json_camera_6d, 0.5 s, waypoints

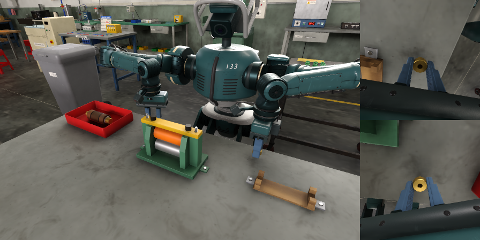R -100 6 815, 2 87 49, -99 -6 16, 27. L 241 95 650, 2 87 50, 50 -44 75, 26. Base. Camera 1294, -2 -87 -50
{"right": {"position": [-0.100, 0.006, 0.815], "rotation": [-0.170, 0.490, -0.855, -0.985, -0.063, 0.160], "gripper": 0.027}, "left": {"position": [0.241, 0.095, 0.650], "rotation": [-0.867, -0.237, 0.438, 0.498, -0.441, 0.747], "gripper": 0.026}, "base": [0.000, 0.000, 0.000]}

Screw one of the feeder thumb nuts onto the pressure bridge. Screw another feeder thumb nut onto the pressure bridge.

{"right": {"position": [-0.104, -0.075, 0.681], "rotation": [-0.171, 0.489, -0.856, -0.985, -0.063, 0.161], "gripper": 0.000}, "left": {"position": [0.140, -0.013, 0.571], "rotation": [-0.970, -0.105, 0.220, 0.243, -0.490, 0.837], "gripper": 0.000}, "base": [0.000, 0.000, 0.000]}
